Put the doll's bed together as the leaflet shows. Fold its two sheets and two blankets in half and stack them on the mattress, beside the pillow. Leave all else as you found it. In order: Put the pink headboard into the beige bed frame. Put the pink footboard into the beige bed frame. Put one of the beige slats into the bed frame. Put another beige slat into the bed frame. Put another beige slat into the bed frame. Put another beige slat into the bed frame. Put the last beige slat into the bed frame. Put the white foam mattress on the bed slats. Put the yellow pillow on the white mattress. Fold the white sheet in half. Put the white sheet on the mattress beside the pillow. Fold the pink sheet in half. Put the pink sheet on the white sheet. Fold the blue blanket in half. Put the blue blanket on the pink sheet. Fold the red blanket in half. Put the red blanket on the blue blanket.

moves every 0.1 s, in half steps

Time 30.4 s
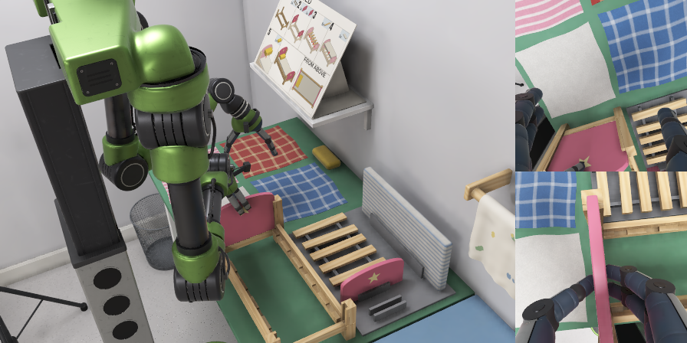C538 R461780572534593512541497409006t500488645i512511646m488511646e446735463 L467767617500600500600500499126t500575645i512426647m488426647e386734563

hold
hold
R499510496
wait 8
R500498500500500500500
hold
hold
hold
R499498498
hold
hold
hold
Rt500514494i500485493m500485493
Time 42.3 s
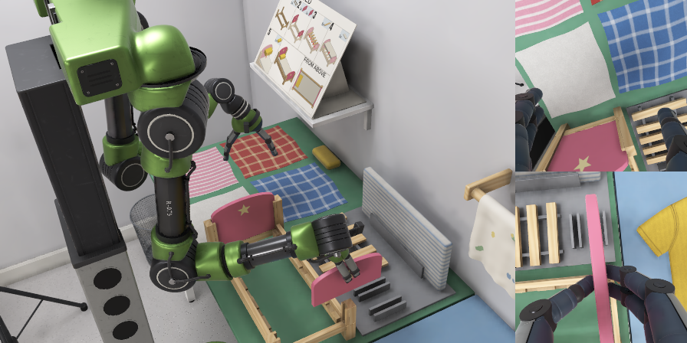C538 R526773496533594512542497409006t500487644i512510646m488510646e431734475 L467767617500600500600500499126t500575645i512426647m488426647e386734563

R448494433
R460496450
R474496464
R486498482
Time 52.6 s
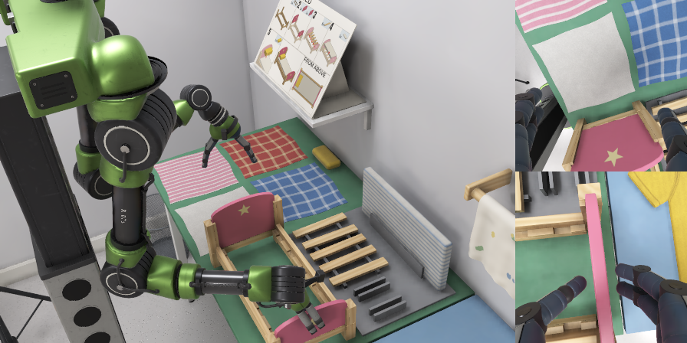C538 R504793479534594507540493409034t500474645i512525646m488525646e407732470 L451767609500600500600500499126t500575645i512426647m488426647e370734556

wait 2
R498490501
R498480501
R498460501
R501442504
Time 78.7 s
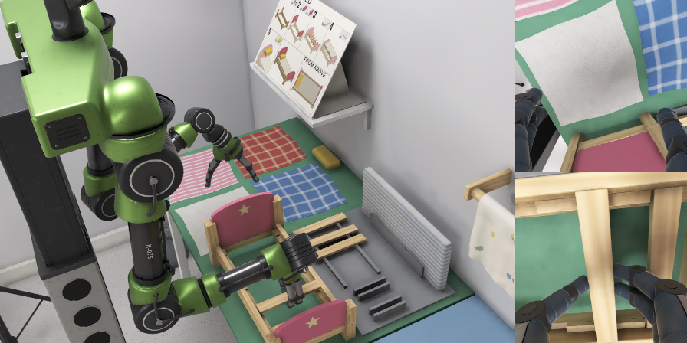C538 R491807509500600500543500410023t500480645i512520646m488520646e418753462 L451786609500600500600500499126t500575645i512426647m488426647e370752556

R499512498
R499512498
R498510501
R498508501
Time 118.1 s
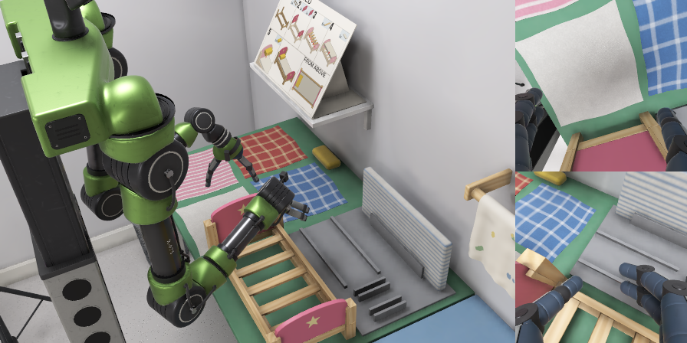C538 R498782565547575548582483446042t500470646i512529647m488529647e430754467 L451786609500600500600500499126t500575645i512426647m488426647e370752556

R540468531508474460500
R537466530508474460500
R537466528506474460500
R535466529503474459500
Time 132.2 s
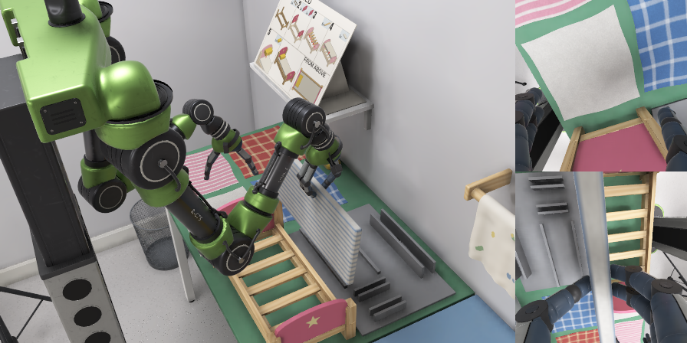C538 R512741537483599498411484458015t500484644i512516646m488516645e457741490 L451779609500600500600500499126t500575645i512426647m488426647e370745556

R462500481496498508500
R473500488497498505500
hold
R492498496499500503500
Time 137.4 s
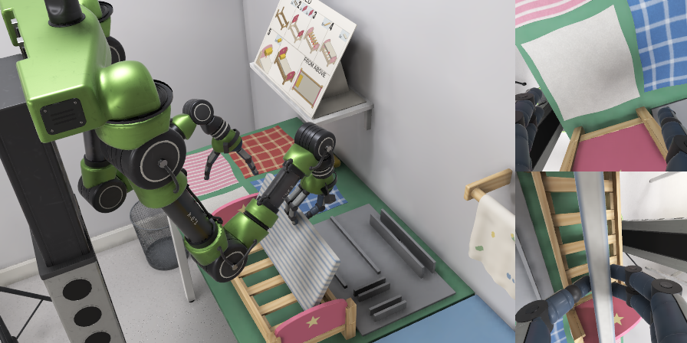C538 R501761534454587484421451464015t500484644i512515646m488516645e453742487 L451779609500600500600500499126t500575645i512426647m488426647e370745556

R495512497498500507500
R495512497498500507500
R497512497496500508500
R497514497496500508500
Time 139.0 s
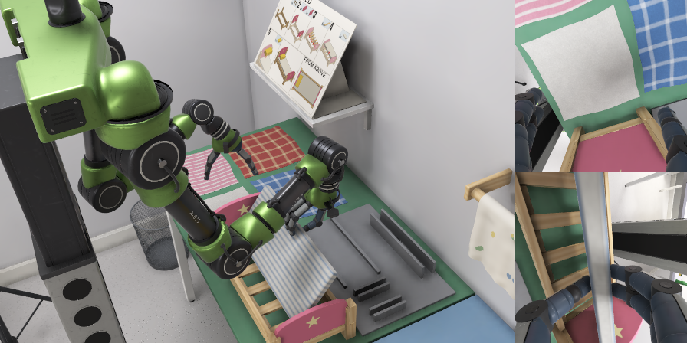C538 R498771533439576477431435469015t500484644i512515646m488516645e456741488 L451779609500600500600500499126t500575645i512426647m488426647e370745556

R497508499
hold
hold
hold
R497502499499500503500
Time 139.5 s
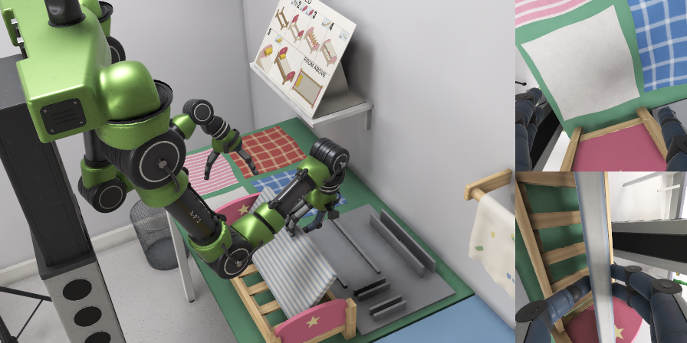C538 R498772533438575477432434469015t500484644i512515646m488516645e456741488 L451779609500600500600500499126t500575645i512426647m488426647e370745556

R497506499497500505500
R497510499496500508500
R497514499495500510500
R497514499495500510500
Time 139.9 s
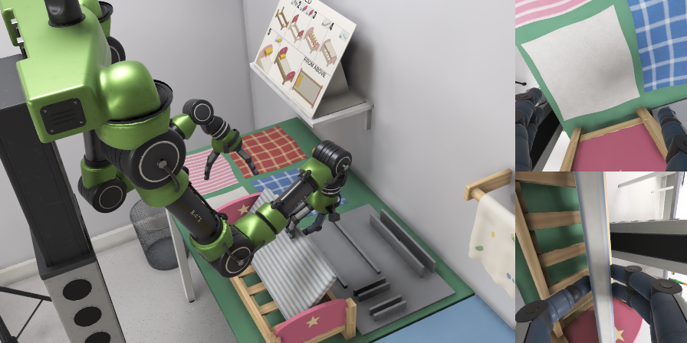C538 R498774533435571475435430470015t500484644i512515646m488516645e457741489 L451779609500600500600500499126t500575645i512426647m488426647e370745556

R497514499497500509500
R497514499496500508500
R497514499496500508500
R497514499494500508500
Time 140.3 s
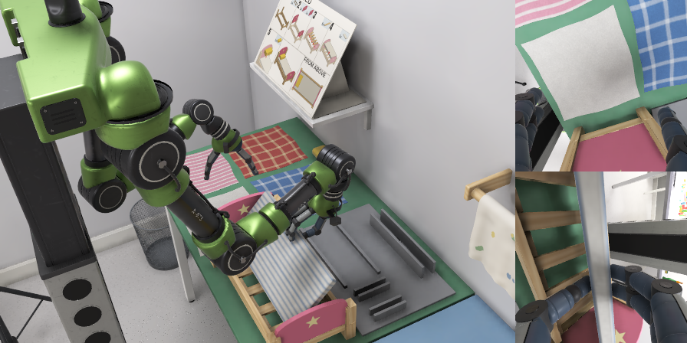C538 R498776533431567473439426472015t500484644i512515646m488516645e459740490 L451779609500600500600500499126t500575645i512426647m488426647e370745556

R497512499497500509500
R497514499497500509500
R499514498497500509500
R499514498494500508500
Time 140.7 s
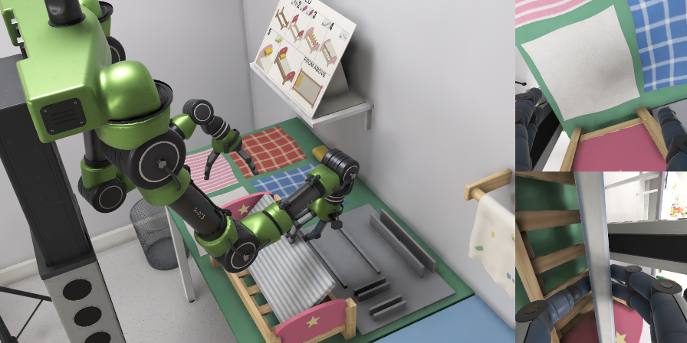C538 R498779533427563472443422474015t500484644i512515646m488516645e460739491 L451779609500600500600500499126t500575645i512426647m488426647e370745556

R499514496495500510500
R497514499495500510500
R497514499497500509500
R499514498497500509500
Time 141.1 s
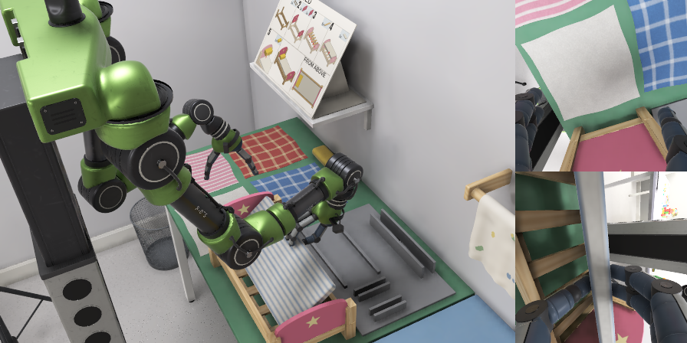C538 R497781533424558470448418476015t500484644i512515646m488516645e462738492 L451779609500600500600500499126t500575645i512426647m488426647e370745556

R499514498495500510500
R499514498495500510500
R500514500494500508500
R500514500496500508500
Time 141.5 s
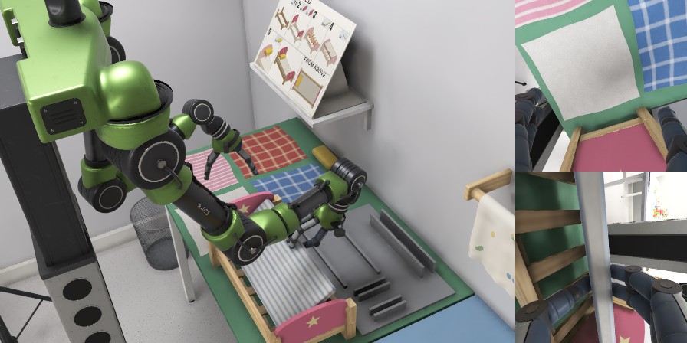C538 R498784533421552468452415478015t500484644i512515646m488516645e465737494 L451779609500600500600500499126t500575645i512426647m488426647e370745556

R499514498497500509500
R499514498495500510500
R500514500495500510500
R500514500495500510500
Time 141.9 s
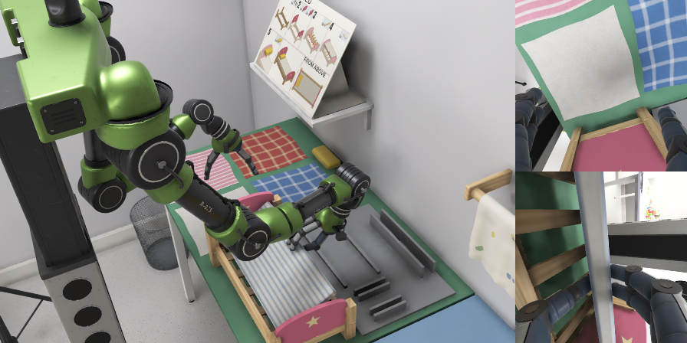C538 R498786533418547467457412481015t500484644i512515646m488516645e467735495 L451779609500600500600500499126t500575645i512426647m488426647e370745555

R497514499497500509500
R499514498497500509500
R500514500494500508500
R500514500494500508500
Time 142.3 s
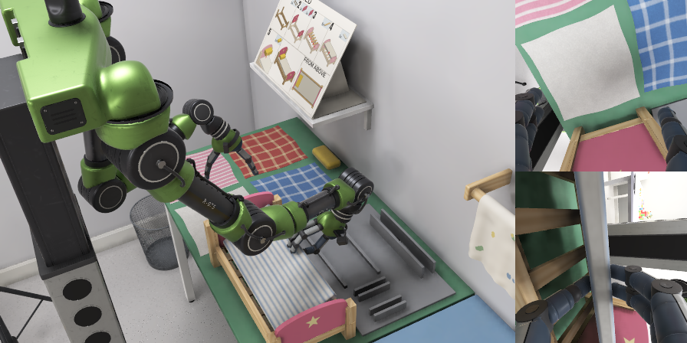C538 R498789533416541466463409483015t500484644i512515646m488516645e470733497 L451779609500600500600500499126t500575645i512426647m488426647e370745555

R500514500495500510500
R500514500497500509500
R500514500497500509500
R499514498496500508500
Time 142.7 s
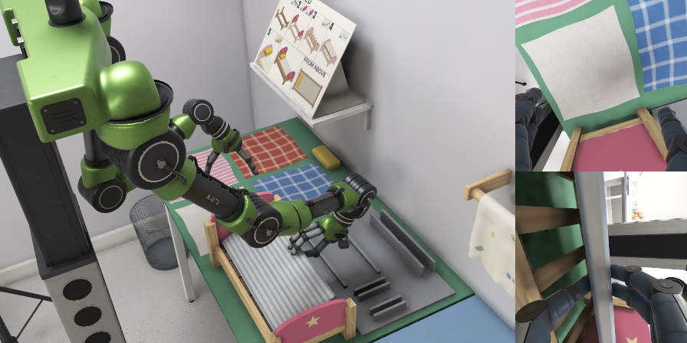C538 R498791533413535465468406485015t500484644i512515646m488516645e474730500 L451779609500600500600500499126t500575645i512426647m488426647e370745555

R499514498495500510500
R499514498495500510500
R499512498496500508500
R497506499497500505500
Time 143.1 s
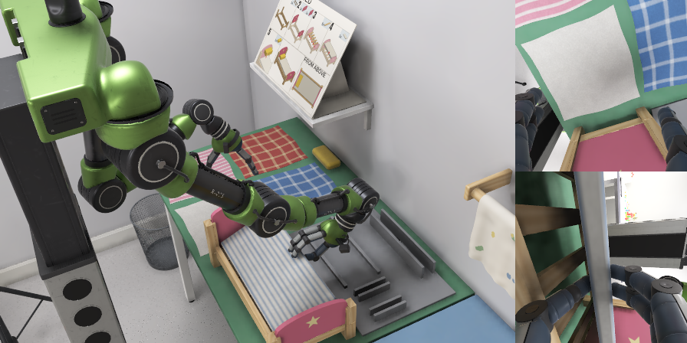C538 R498794533412530464473405488015t500484644i512515646m488516645e479725503 L451779609500600500600500499126t500575645i512426647m488426647e370745555

R497502499
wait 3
Rt500511496i500489496m500488495
Rt500503499i500497499m500497499
Rt500499500i500501500m500501500
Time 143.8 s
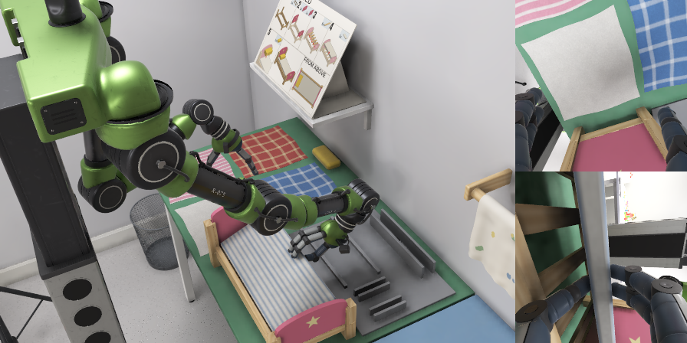C538 R498794533411529464473404488016t500483644i512516646m488516645e480724504 L451779609500600500600500499126t500575645i512426647m488426647e370745555

Rt500498500i500502500m500502500
Rt500498500i500503500m500503500
Rt500496500i500506500m500505500
Rt500493500i500508500m500507500
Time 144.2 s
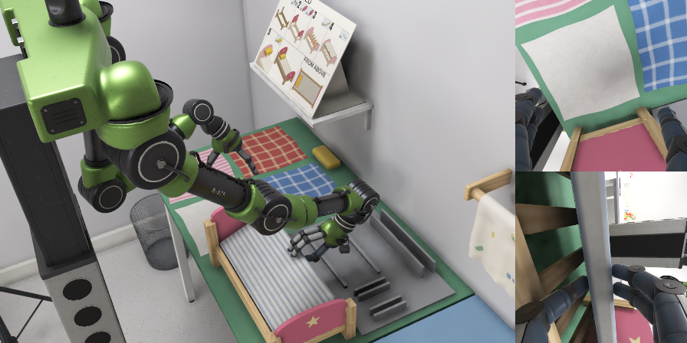C538 R498794533411529464474404488024t500479644i512520646m488520646e480724504 L451779609500600500600500499126t500575645i512426647m488426647e370745555

Rt500492501i500506500m500506501
Rt500493501
Rt500495501
hold
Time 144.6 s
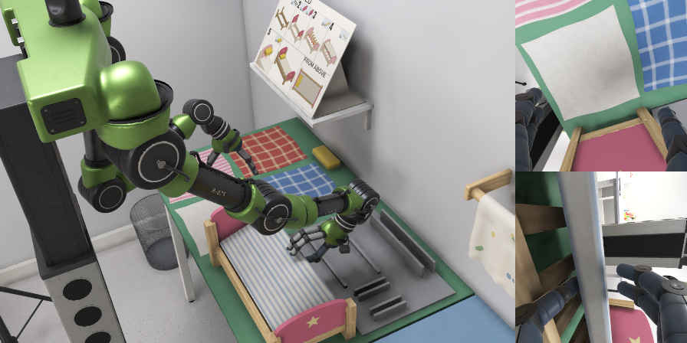C538 R498794533411529464474404488039t500470645i512526646m488526647e480724504 L451779609500600500600500499126t500575645i512426647m488426647e370745555

hold
R500500500503500495500t500501500
R504500501503500491500
R508502504508500485500t500502500
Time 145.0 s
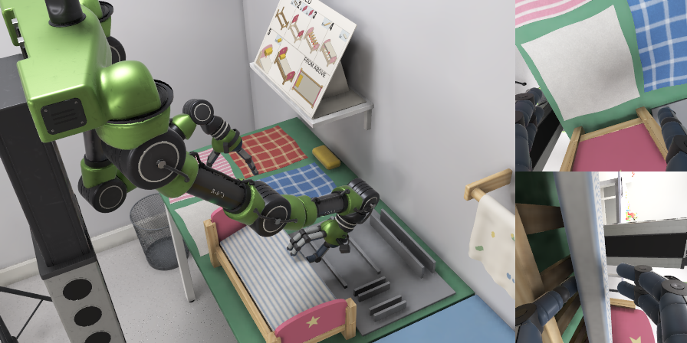C538 R498794534412531464471405487040t500469646i512526646m488526647e479725503 L451779609500600500600500499126t500575645i512426647m488426647e370745555

R512502504510500480500t500503500
R515502506511500477500t500503500
R517502507511500477500
R518500509511500477500
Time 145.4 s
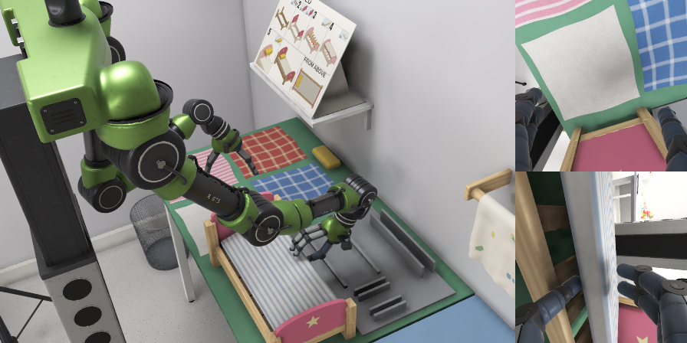C538 R501795535417544466460410482038t500471646i512526646m488526647e474730500 L451779609500600500600500499126t500575645i512426647m488426647e370745555

R518500509511500477500
R518498509510500478500
R517496507510500480500
R516494505507500483500t500501500
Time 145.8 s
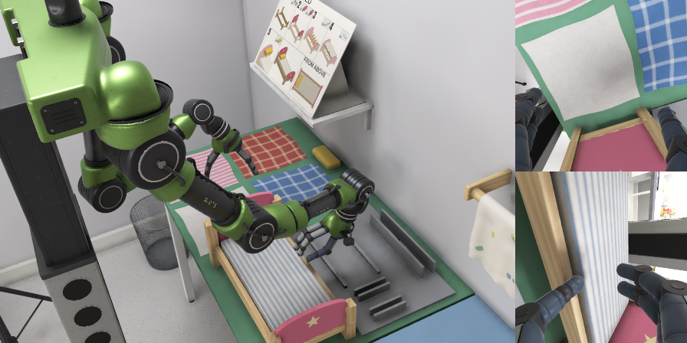C538 R505795537423556469449417477037t500472646i512526646m488526647e471732498 L451779609500600500600500499126t500575645i512426647m488426647e370745555

R512496504506500487500
hold
hold
hold
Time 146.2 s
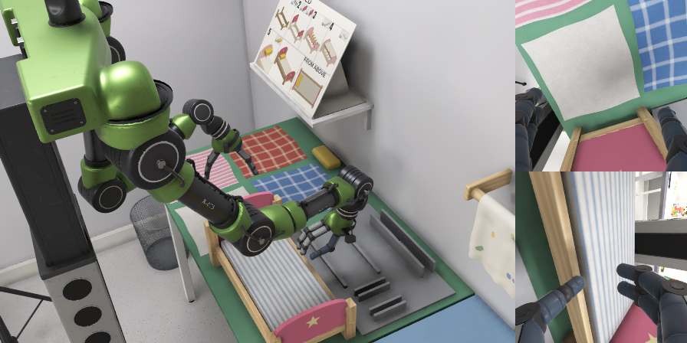C538 R506795537426561471444421474036t500472646i512526646m488526647e470733497 L451779609500600500600500499126t500575645i512426647m488426647e370745555

R499498498
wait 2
Lt500502499i500498499m500498499
Lt500509496i500491496m500491496
Lt500519489i500481489m500481489
Lt500523484i500476485m500476485
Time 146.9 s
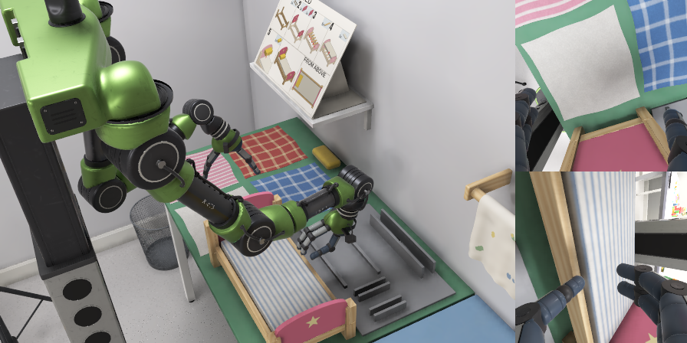C538 R507795537426561471444421474036t500472646i512526646m488526647e470733497 L451779609500600500600500499126t500585641i512417642m488417642e370745555

Lt500518486i500481486m500481486
Li500489491m500489491
hold
hold
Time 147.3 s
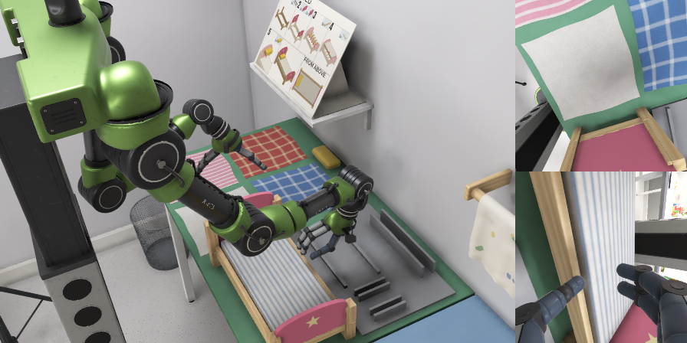C538 R507795537426561471444421474036t500472646i512526646m488526647e470733497 L451779609500600500600500499126t500602627i512399629m488399629e370745555

Lt500501499
R499498498501500497500 L501500502502502499500t500491506i500510506m500510506
R504494499503500495500 L504502507501504497500t500487509i500513508m500513508
R512490498505500490500 L511504520504512494500t500487509i500513508m500513508
R522482497507500483500 L519508534508520491500t500495504i500503502m500503502
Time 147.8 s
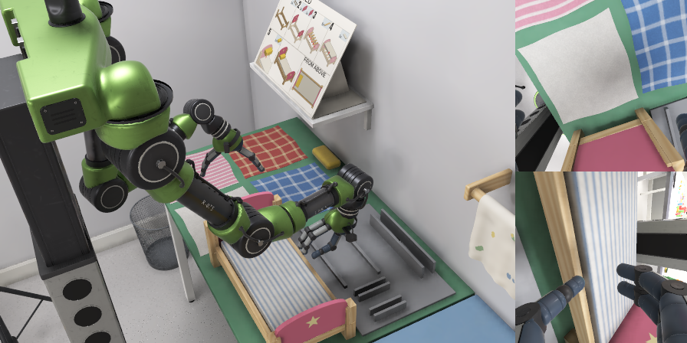C538 R508794537429564472442423473036t500472646i512526646m488526647e469734496 L453779611502600501600498495126t500590636i512411637m488411637e371745556

R532476496509502476500 L529512549511528488500t500494503i500505503m500505503
R542472494511504471500 L536518560512534485500t500497502i500503502m500503502
R552472491513504468500 L541518568514538485500t500494503i500504502m500504502
R560474484511506469500 L543520572515538482500t500487506i500509504m500509504
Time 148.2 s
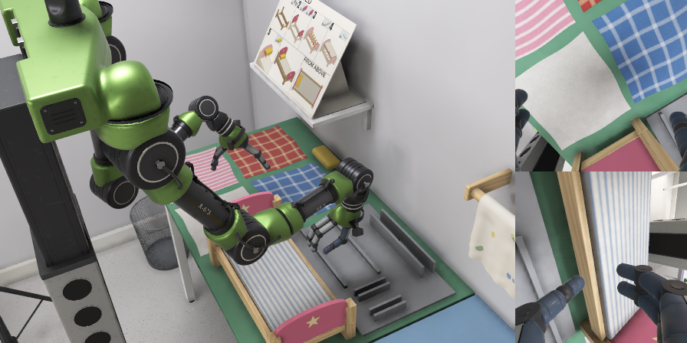C538 R516790536440577478429436470036t500472646i512526646m488526647e467736493 L459782622510599507597492475126t500584639i512415639m488415639e377747560

R567474480509508470500 L545520572517540482500t500501500i500500501m500500501
R572476474509510470500 L545522572517540482500t500495503i500505503m500505503
R574480469507512470500 L547524573518540484500t500505498i500498500m500498500
R575482467507514470500 L549526572518538484500
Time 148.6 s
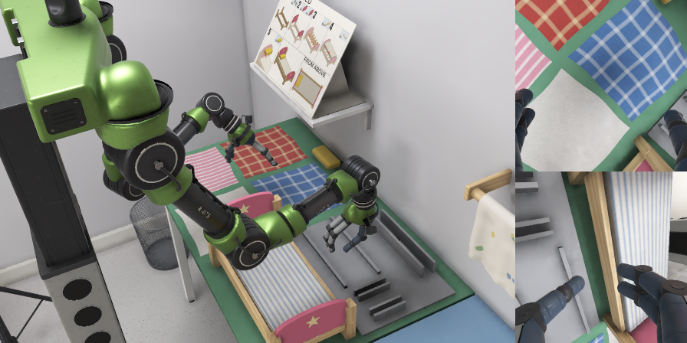C538 R528787532453587485418451472036t500472646i512526646m488526647e467737490 L468786634522597512587486453126t500582641i512417641m488417641e385747568

R579482465505514471500 L552532569520536483500
R579482465505516469500 L556536568522536484500
R581482465505516469500 L559542565525534486500
R581484465505516471500 L564546565525534486500
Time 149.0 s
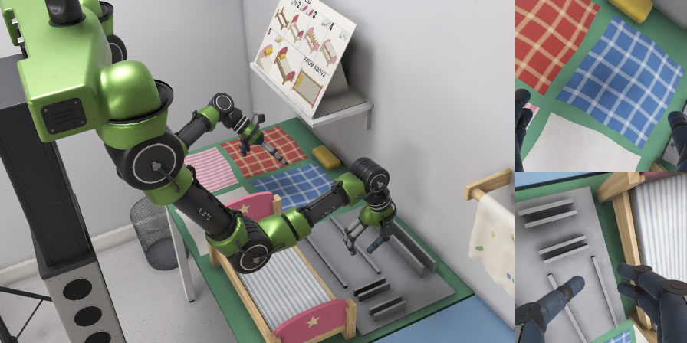C538 R542784527468594491408467479036t500472646i512526646m488526647e468737488 L478793646534592518574486434126t500584640i512416641m488416641e392746578

R581484465505514471500 L563550563525532486500
R581482465505514471500 L563550563525532486500
R581482465505514471500 L563552563527532485500
R581482465505514471500 L566552565527532485500
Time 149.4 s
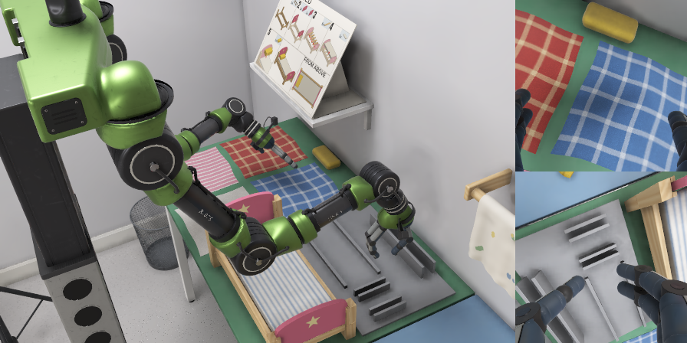C538 R557782521483598496403483486036t500472646i512526646m488526647e470736486 L489802657545586523559491420126t500585640i512416641m488416641e400743589

R577484466505514471500 L562550562525530487500
R572486468506514473500 L556544555523528488500
R558488472505512477500 L546536544520522489500
R542492480503508484500 L532524532515516493500
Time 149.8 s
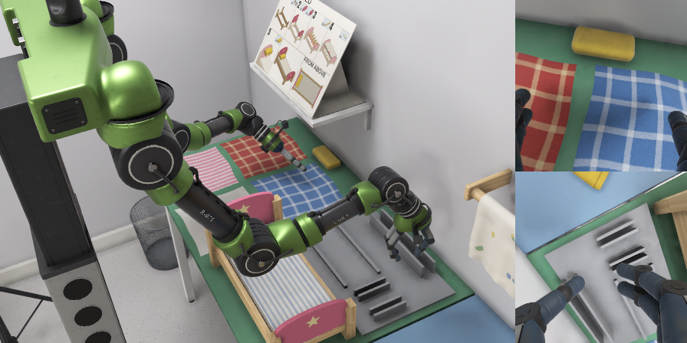C538 R569780516497600500400497493036t500472646i512526646m488526647e473736484 L499810666555579526545498411126t500585640i512416641m488416641e410737601

R523494486501504489500 L519514519509510495500
R510496492
hold
hold
hold
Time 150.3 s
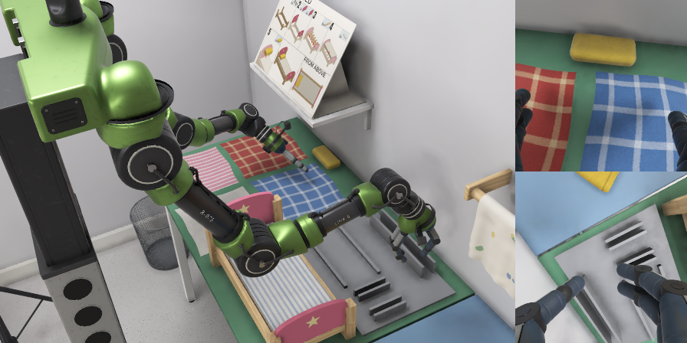C538 R571779515501600500400500494036t500472646i512526646m488526647e473735483 L501811668557578526543499410126t500585640i512416641m488416641e413734606

hold
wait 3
Re505508503 Le500510500
Re505514503 Le499520496
Re507520502 L499496498e496530493
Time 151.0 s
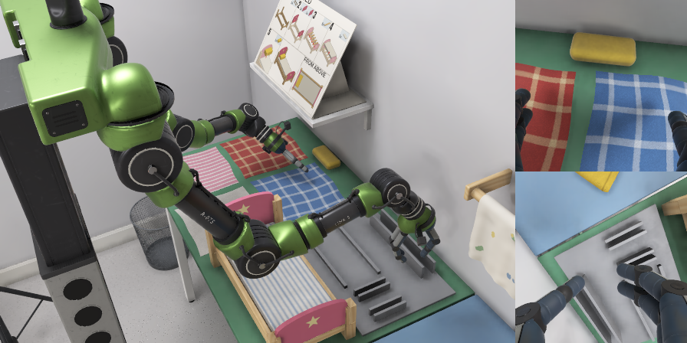C538 R571779515501600500400500494036t500472646i512526646m488526647e473737484 L501811668557578526543499410126t500585640i512416641m488416641e413735605

R499496498e508524504 Le495534491
Re509528503 Le495540491
Re510532505 Le495546491
Re512536504 Le493550492
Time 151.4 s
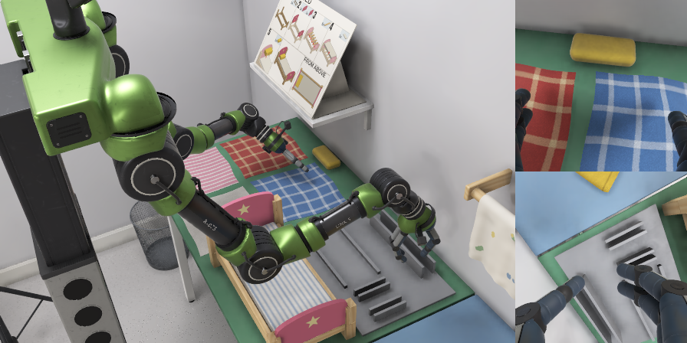C538 R571779515501600500400501494036t500472646i512526646m488526647e474741484 L501811668557578526543499410126t500585640i512416641m488416641e411742603

Re515540506 Le495552491
Re515542506 Le496556493
Re517542507 Le496558493
Re517542507 Le496558495
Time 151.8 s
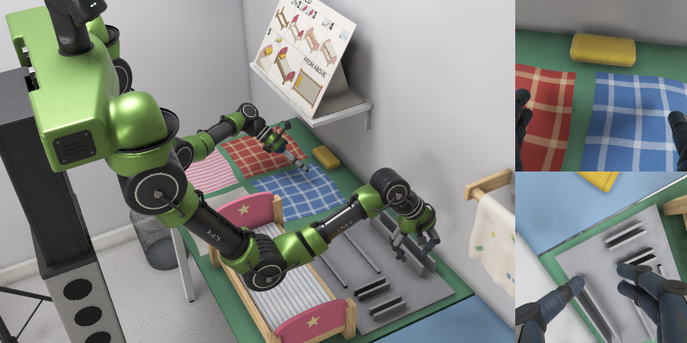C538 R571779515501600500400501494036t500472646i512526646m488526647e476749485 L501811668557578526543499410126t500585640i512416641m488416641e410752602

Re517542507 Le499556496
Re519540506 Le499554498
Re520540508 Le500554500
Re520540508 Le500554500
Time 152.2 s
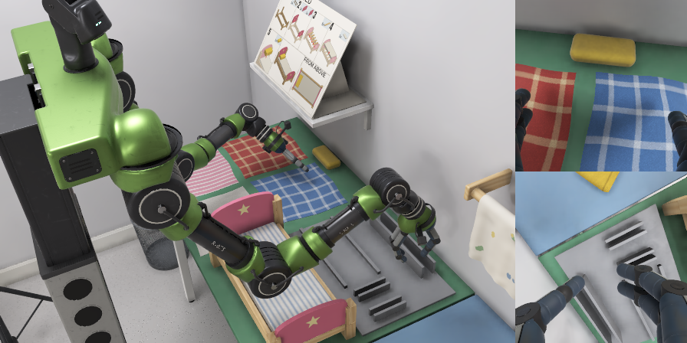C538 R571779515501600500400501494036t500472646i512526646m488526647e478756486 L501811668557578526543499410126t500585640i512416641m488416641e409761601

Re520540508 L497498499e501554502
Re521538508 Le503552503
Re521538508 Le503550503
Re521536508 Le504550505
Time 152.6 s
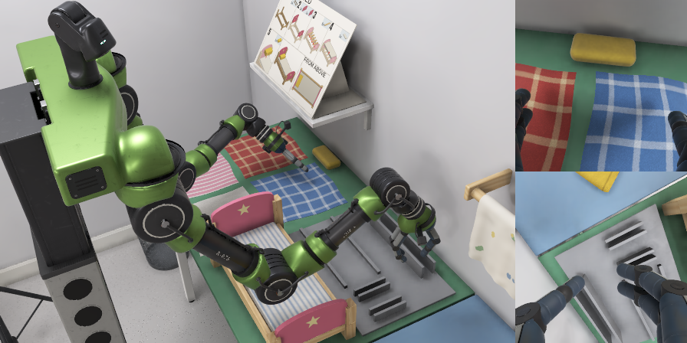C538 R571779515501600500400501494036t500472646i512526646m488526647e481763487 L501811668557578526543499410126t500585640i512416641m488416641e409770600

Re520532508 Le504544505
Re517526507 Le504536505
R497500499e515520506 L499500498e504528505
Re512516504 Le504522505
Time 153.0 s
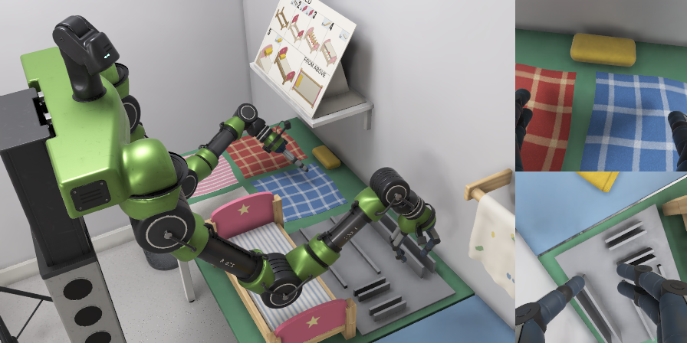C538 R571779515501600500400501494036t500472646i512526646m488526647e484768488 L501811668557578526543499410126t500585640i512416641m488416641e409777601

hold
Re508508504 Le504512505
hold
hold
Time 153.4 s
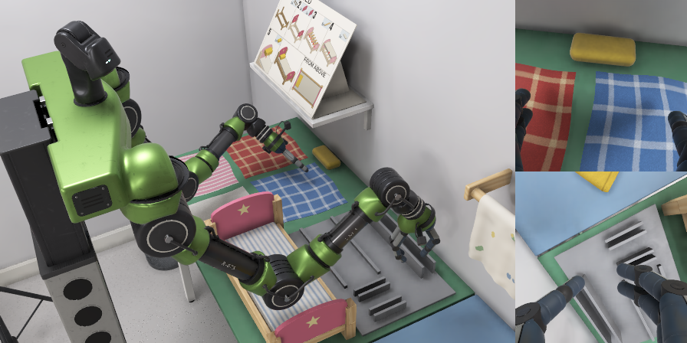C538 R571779515500600500400500494036t500472646i512526646m488526647e485770488 L501811668557578526543499409126t500585640i512416641m488416641e410780601

hold
hold
L503502501t500496503i500505503m500505503
L510504505
L523508511501500502500t500498501i500501501m500501501
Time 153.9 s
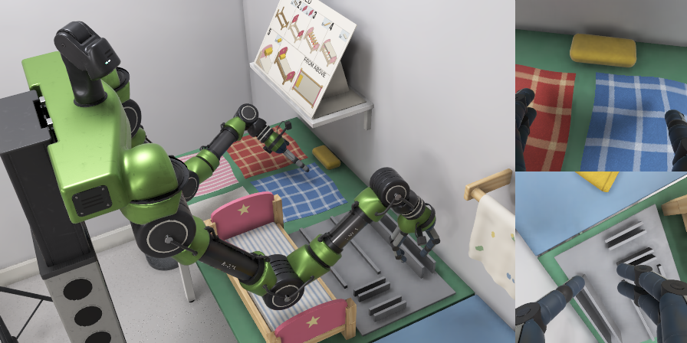C538 R571779515501600500400500494036t500472646i512526646m488526647e485770488 L502811669557578526543499410126t500581642i512420643m488420643e410780602

L535510516t500496502i500505502m500505502
L545516521499500503500t500499501i500501501m500501501
L552516525499500503500
L555520526
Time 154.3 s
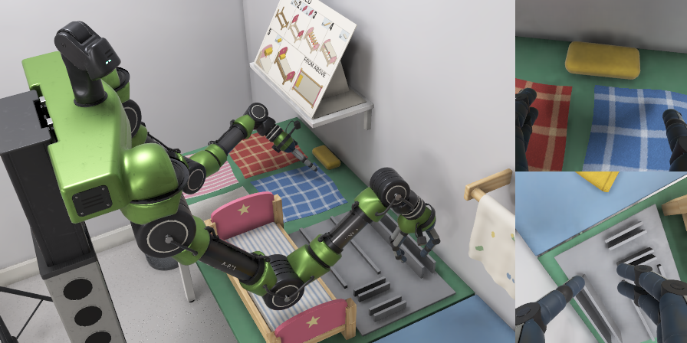C538 R571779515500600500400500494036t500472646i512526646m488526647e485770488 L510814673556579526542499409126t500580643i512421644m488421644e415776606

L557520527501500502500
L557520527501500502500
L557520527501500502500
L555520526
